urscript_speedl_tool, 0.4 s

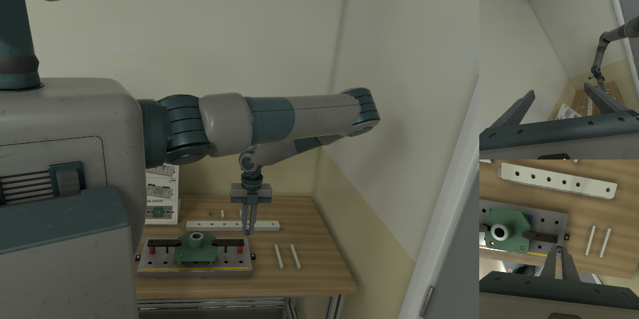R 64 676 950, 0 100 0, 100 0 9, 13. L -594 190 924, 87 7 50, 44 35 -83, 128. Base. Camera 805, 2 41 91, 100 -6 0

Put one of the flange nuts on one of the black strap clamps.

speedl(in_tool([0.030, -0.104, 0.009, 0.00, 0.00, -1.11]), a=5) # right
rq_move(235) # right
speedl(in_tool([0.000, 0.000, 0.000, 0.00, 0.00, 0.00]), a=5) # left
rq_move(0) # left
set_base([0.000, 0.000, 0.000])
